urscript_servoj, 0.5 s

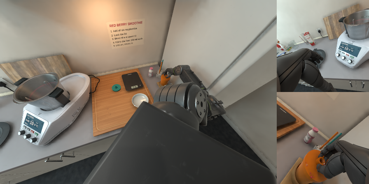R joints -42 35 58 88 59 -47 -4, 206 -686 124, 12 -4 -99, 72 -68 11, 13, tips 14 30 102, 21 57 105, 5 55 105, -9 37 47, -18 35 42. L joints 71 67 -59 87 88 -67 13, 571 367 351, -7 -24 -97, -99 15 3, 78, tips 12 6 105, 17 -85 105, 3 -85 105, -11 -85 102, -24 -85 87. Torso joints 941. Base. Head -57 54. Camera 87 -52 693, 33 -50 -80, -84 -55 0
servoj([-0.7322, 0.6077, 1.0176, 1.5359, 1.0238, -0.8117, -0.0733]) # right
rq_move(212) # right
set_thumb([0.014, 0.030, 0.102]) # right
set_index([0.021, 0.057, 0.105]) # right
set_middle([0.005, 0.055, 0.105]) # right
set_ring([-0.009, 0.037, 0.047]) # right
set_little([-0.018, 0.035, 0.042]) # right
servoj([1.2478, 1.1651, -1.0255, 1.5132, 1.5412, -1.1663, 0.2262]) # left
rq_move(8) # left
set_thumb([0.012, 0.006, 0.105]) # left
set_index([0.017, -0.085, 0.105]) # left
set_middle([0.003, -0.085, 0.105]) # left
set_ring([-0.011, -0.085, 0.102]) # left
set_little([-0.024, -0.085, 0.087]) # left
set_torso([0.941])
set_base([0.000, 0.000, 0.0000])
set_head([-0.9906, 0.9350])

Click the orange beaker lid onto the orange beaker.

servoj([-0.7651, 0.6071, 1.0593, 1.6013, 1.0119, -0.8671, -0.0275]) # right
rq_move(254) # right
set_thumb([0.016, 0.052, 0.092]) # right
set_index([0.018, 0.040, 0.100]) # right
set_middle([0.005, 0.041, 0.099]) # right
set_ring([-0.009, 0.036, 0.047]) # right
set_little([-0.018, 0.035, 0.043]) # right
servoj([1.2475, 1.1690, -1.0227, 1.5071, 1.5495, -1.1675, 0.2154]) # left
rq_move(9) # left
set_index([0.018, -0.085, 0.105]) # left
set_torso([0.940])
set_base([0.000, 0.000, 0.0003])
